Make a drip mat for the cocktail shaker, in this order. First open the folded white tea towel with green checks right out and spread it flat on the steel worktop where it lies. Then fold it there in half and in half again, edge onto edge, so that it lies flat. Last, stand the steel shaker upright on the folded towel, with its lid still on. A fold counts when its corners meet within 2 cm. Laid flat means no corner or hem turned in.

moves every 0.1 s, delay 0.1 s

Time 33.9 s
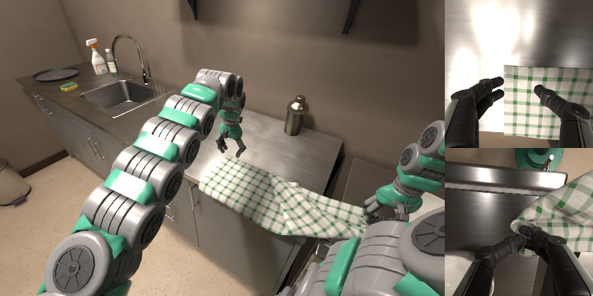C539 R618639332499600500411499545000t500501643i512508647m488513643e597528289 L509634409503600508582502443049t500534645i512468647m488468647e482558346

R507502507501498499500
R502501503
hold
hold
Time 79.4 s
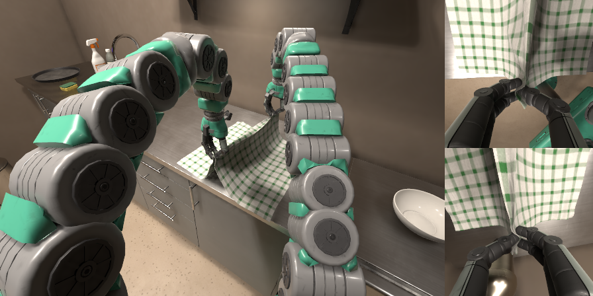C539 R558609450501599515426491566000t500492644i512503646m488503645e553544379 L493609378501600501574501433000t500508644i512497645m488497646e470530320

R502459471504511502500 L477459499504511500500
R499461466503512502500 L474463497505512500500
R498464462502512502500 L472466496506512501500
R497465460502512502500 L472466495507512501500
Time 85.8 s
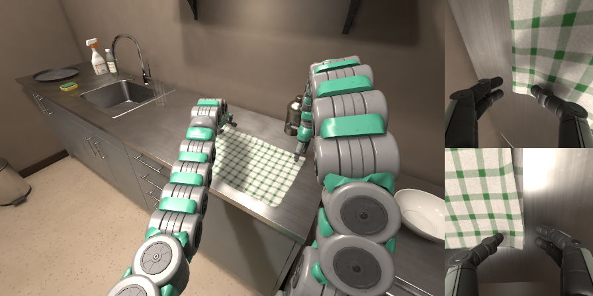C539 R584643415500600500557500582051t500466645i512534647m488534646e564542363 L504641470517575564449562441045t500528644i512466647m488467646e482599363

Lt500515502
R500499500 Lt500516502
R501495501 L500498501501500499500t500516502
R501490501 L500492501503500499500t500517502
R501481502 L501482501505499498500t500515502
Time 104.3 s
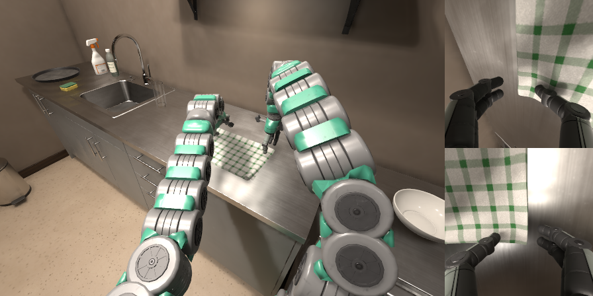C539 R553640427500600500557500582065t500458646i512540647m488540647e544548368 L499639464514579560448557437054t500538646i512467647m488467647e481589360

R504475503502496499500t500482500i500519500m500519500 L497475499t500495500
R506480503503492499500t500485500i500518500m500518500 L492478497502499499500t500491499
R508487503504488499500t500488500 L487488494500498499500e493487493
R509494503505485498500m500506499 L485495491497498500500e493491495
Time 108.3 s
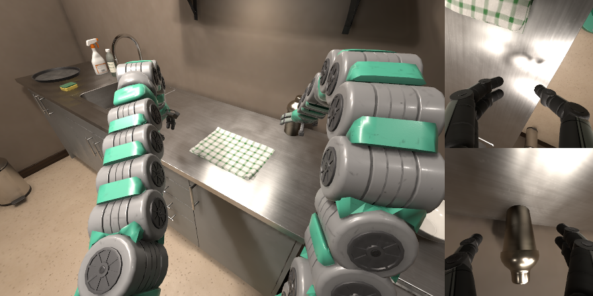C539 R585619442516570570403500522122t500430646i512569647m488569646e561533344 L440624430500597524466523409050t500534646i512467647m488467647e450562352

R504503518
R505505523
R506507526
R507506528
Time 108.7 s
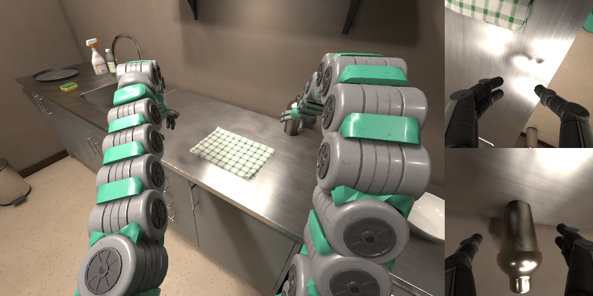C539 R587621450516570570403500522122t500430646i512569647m488569646e562536350 L440624430500597524466523409050t500534646i512467647m488467647e450562352

R506505528
R506505528
R505505524
R504504519
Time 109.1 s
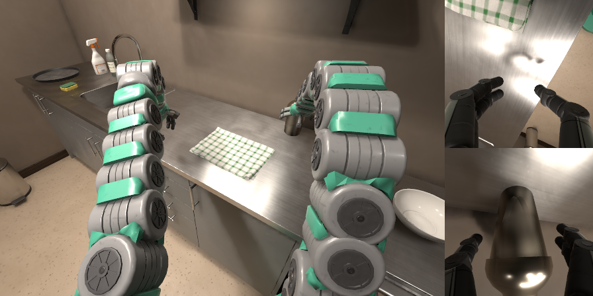C539 R590623463516570570403500522122t500430646i512569647m488569646e565542360 L440624430500597524466523409050t500534646i512467647m488467647e450562352

R503503514
hold
hold
hold
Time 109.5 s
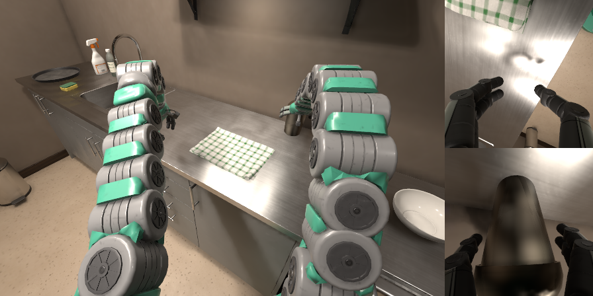C539 R591624467516570570403500522122t500430646i512569647m488569646e566545365 L440624430500597524466523409050t500534646i512467647m488467647e450562352

hold
Rt500505500i500495500m500494500
hold
Rm500495500
Rt500502500i500496500m500495500
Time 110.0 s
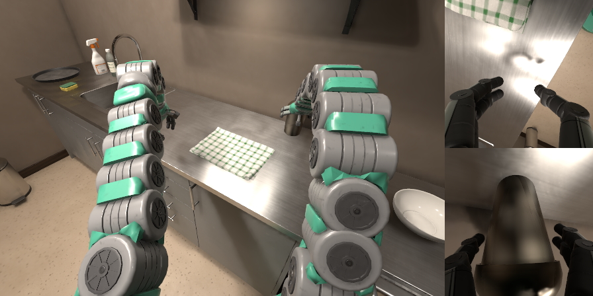C539 R591624467516570570403500522112t500435646i512564647m488563647e566545365 L440624430500597524466523409050t500534646i512467647m488467647e450562352

Rt500502500i500496500m500495500
Rt500502500i500496500m500495500
Rt500503500i500496500m500495500
Rt500503500i500496500m500495500
Rt500503500i500496500m500495500
Rt500503499i500496499m500495500
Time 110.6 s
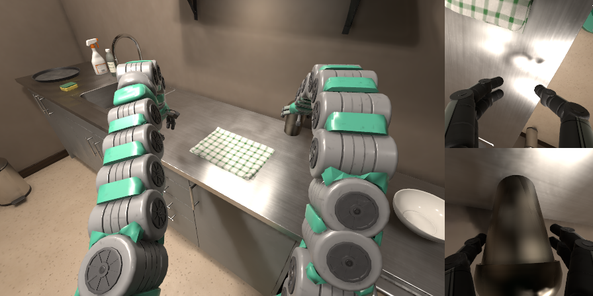C539 R591624467516570570403500522101t500439646i512558647m488555646e566545365 L440624430500597524466523409050t500534646i512467647m488467647e450562352

Rt500504499i500496500m500495500
Rt500504500i500495500m500495500
Rt500504500i500494500m500495500
Rt500504500m500495500
Rt500504500i500495500m500495500
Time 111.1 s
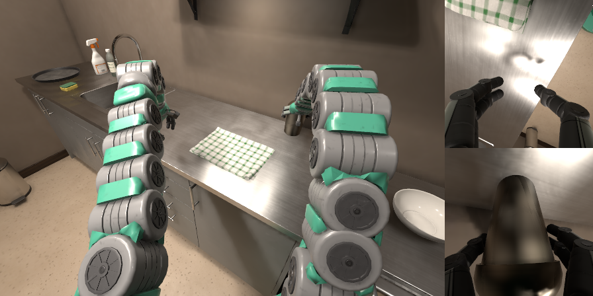C539 R591624467516570570403500522089t500444646i512551646m488549646e566545365 L440624430500597524466523409050t500534646i512467647m488467647e450562352

Rt500504500i500495500m500500501
Rt500499500i500495500
Rt500506500m500495500
Rt500520500i500486500m500484499
Rt500534497i500476498m500475497
Rt500537495i500472497m500472496
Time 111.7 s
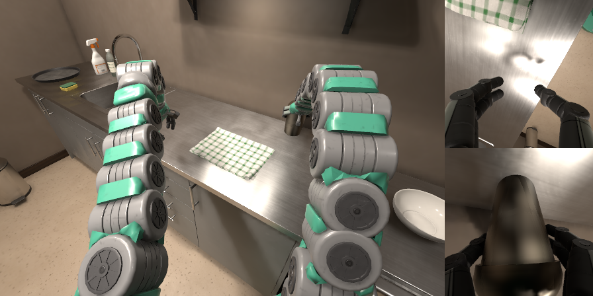C539 R591624467516570570403500522084t500447645i512548646m488547647e566545365 L440624430500597524466523409050t500534646i512467647m488467647e450562352

Rt500536494i500470496m500470495
hold
hold
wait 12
R500494500
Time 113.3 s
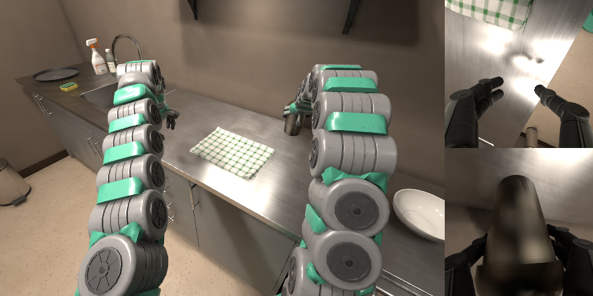C539 R591624467516570570403500522081t500449645i512548646m488547647e566545365 L440624430500597524466523409050t500534646i512467647m488467647e450562352

R500487500
R499479500500499500500
R495474498e493487492
R485479493500497500500e488486489
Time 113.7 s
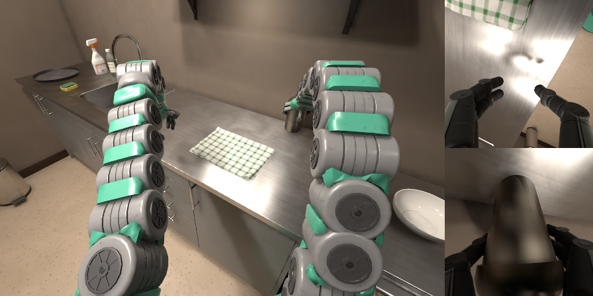C539 R591618467515570570402500522081t500450645i512548646m488547647e565543363 L440624430500597524466523409050t500534646i512467647m488467647e450562352

R475487488499495500500
R465494483499494500500
R460497480499493500500
R458500479499492500500
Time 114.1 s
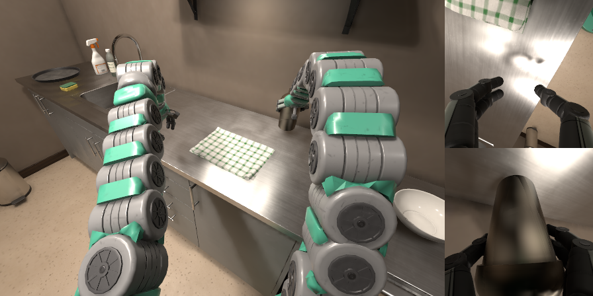C539 R578613461511570571401500514081t500450645i512548646m488547647e559537358 L440624430500597524466523409050t500534646i512467647m488467647e450562352

R458500480499492501500
R458500480499493501500
R459499480499493500500
R458500480499492500500
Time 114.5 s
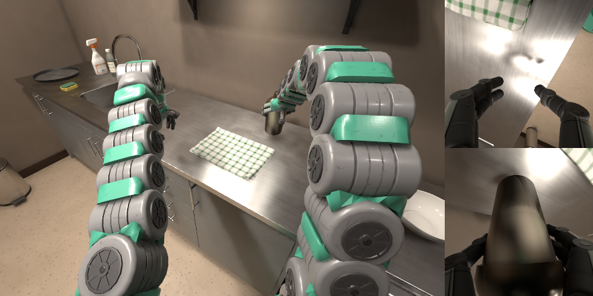C539 R559613452502570571400500503081t500450645i512548646m488547647e553532349 L440624430500597524466523409050t500534646i512467647m488467647e450562352

R458500480499492500500
R458499480500492501500
R458500479500492501500
R458501479499492500500
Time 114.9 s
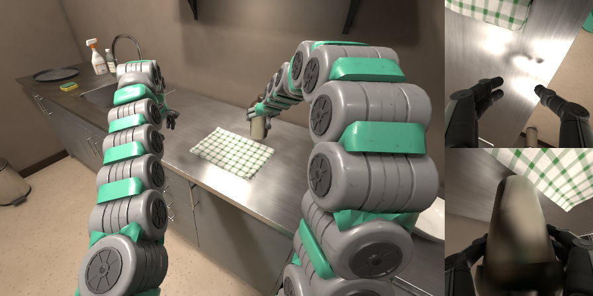C539 R541613443494570571400500491081t500450645i512548646m488547647e546529342 L440624430500597524466523409050t500534646i512467647m488467647e450562352

R459498481500492500500
R459498481501492501500
R459501480501493501500
R464505482500494500500
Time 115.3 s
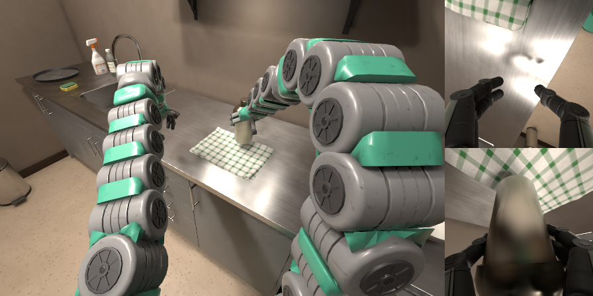C539 R522613434486570570402500480081t500450645i512548646m488547647e540527335 L440624430500597524466523409050t500534646i512467647m488467647e450562352

R472508486500494500500
R484514492
R494519497
R499518499
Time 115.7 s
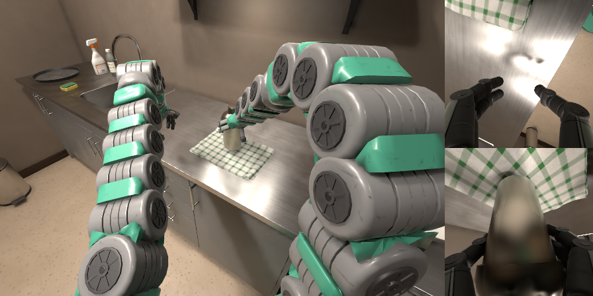C539 R511618429482569570403501474081t500450645i512548646m488547647e536528333 L440624430500597524466523409050t500534646i512467647m488467647e450562352

R500513499
R500507500
R500504500
hold
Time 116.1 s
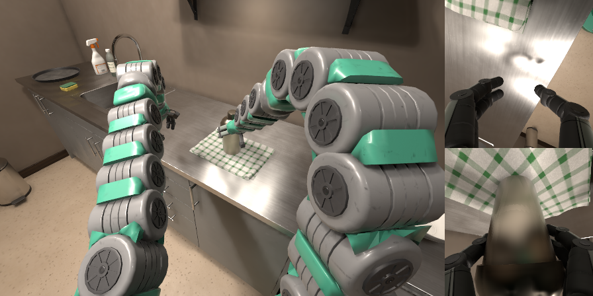C539 R511623429481570569403500474081t500450645i512548646m488547647e536531336 L440624430500597524466523409050t500534646i512467647m488467647e450562352

hold
R500500501t500527498i500477498m500477498
Rt500509500i500492500m500492500
Rt500499500i500501500m500501500
Rt500499500i500501500m500501500
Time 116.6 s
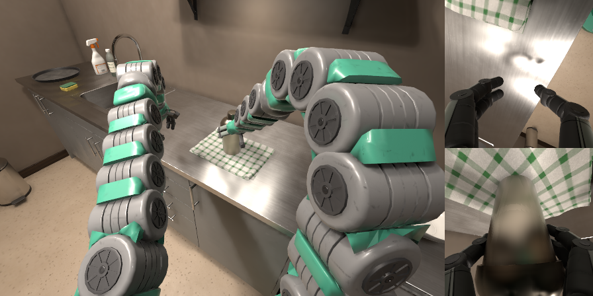C539 R511624429481570569403500474083t500449645i512549646m488548647e536532336 L440624430500597524466523409050t500534646i512467647m488467647e450562352

Rt500499500i500502500m500501500
Rt500498500i500502500m500502500
Rt500495500i500505500m500505500
Rt500489500i500510500m500512500
Rt500487500i500514500m500515500
Rt500487500i500514500m500515499
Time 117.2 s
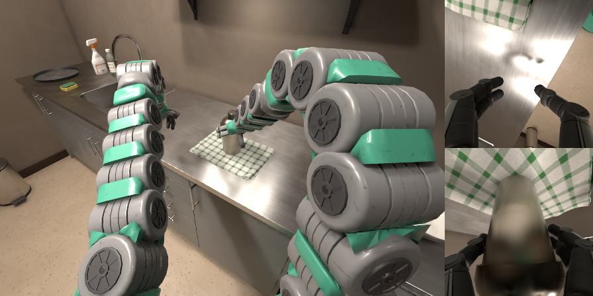C539 R511624429481570569403500474101t500440645i512557647m488557647e536532336 L440624430500597524466523409050t500534646i512467647m488467647e450562352

Rt500492500
Rm500504500
hold
hold
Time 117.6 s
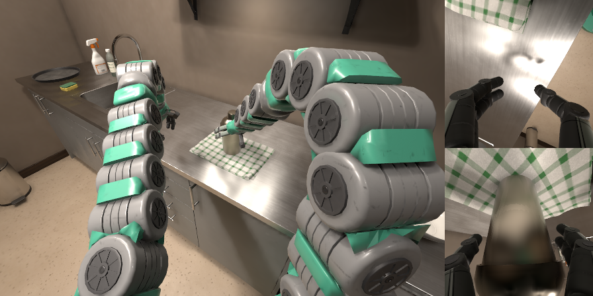C539 R511624429481570569403500474123t500429645i512569646m488569646e536532336 L440624430500597524466523409050t500534646i512467647m488467647e450562352

Rt500501500
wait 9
R502499495
R503497490
R505494483
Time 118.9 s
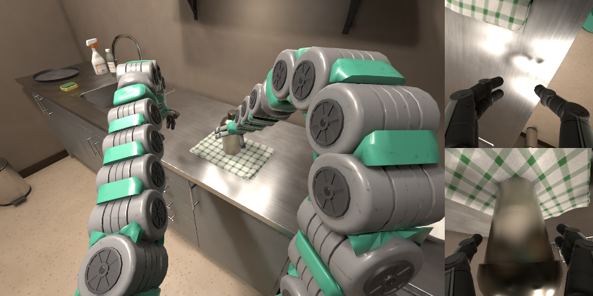C539 R512623428481569570403500474122t500430645i512569646m488569647e536531335 L440624430500597524466523409050t500534646i512467647m488467647e450562352

R507491476
R508490470
R508489468
R508488468
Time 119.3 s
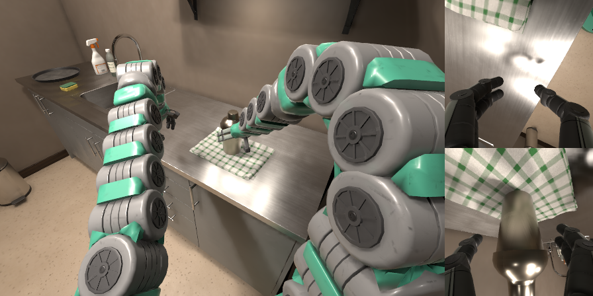C539 R515619416481569570403500474122t500430645i512569646m488569647e539528326 L440624430500597524466523409050t500534646i512467647m488467647e450562352

R509486468498499500500
R509482469495499499500
R508475472492500498500e493480466
R507472474489500497500
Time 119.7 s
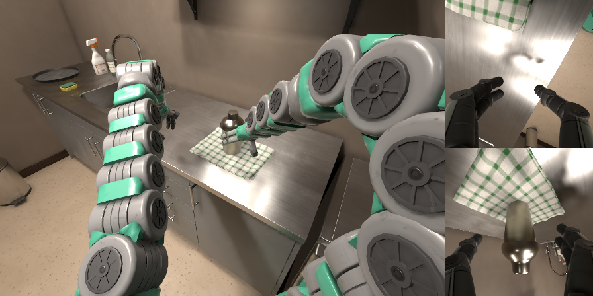C539 R519612402482572567404500473122t500430645i512569646m488569647e543522311 L440624430500597524466523409050t500534646i512467647m488467647e450562352

R505471477489500497500
R504477484491500498500
R502485491493500499500
R501494495496500499500
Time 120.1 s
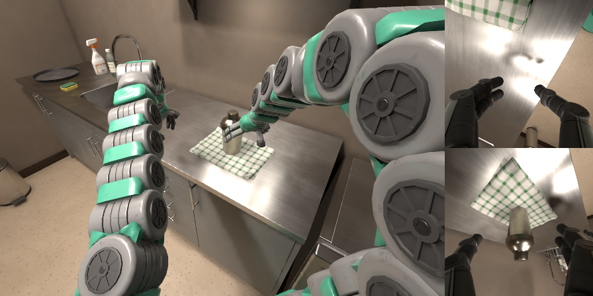C539 R521601394485581557404500474122t500430645i512569646m488569647e538514299 L440624430500597524466523409050t500534646i512467647m488467647e450562352

hold
hold
hold
hold
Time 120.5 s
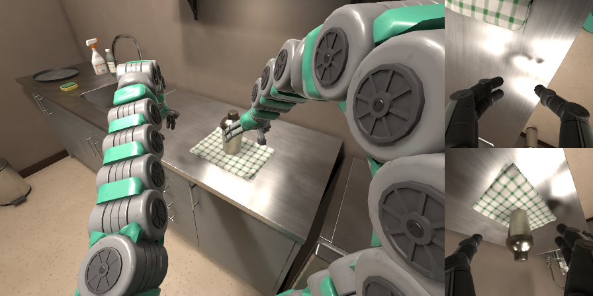C539 R521600393485582555403500474122t500430645i512569646m488569647e537513299 L440624430500597524466523409050t500534646i512467647m488467647e450562352

hold
hold
hold
hold
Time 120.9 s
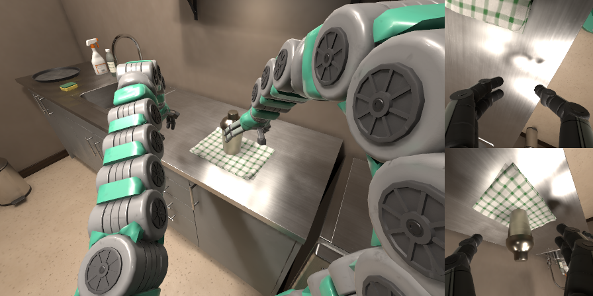C539 R521600393485582555404500474122t500430645i512569646m488569647e537513299 L440624430500597524466523409050t500534646i512467647m488467647e450562352

hold
hold
hold
hold
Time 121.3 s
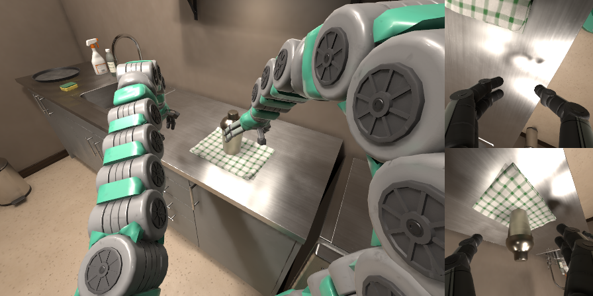C539 R521600393485582555404500474122t500430645i512569646m488569647e537513299 L440624430500597524466523409050t500534646i512467647m488467647e450562352

done
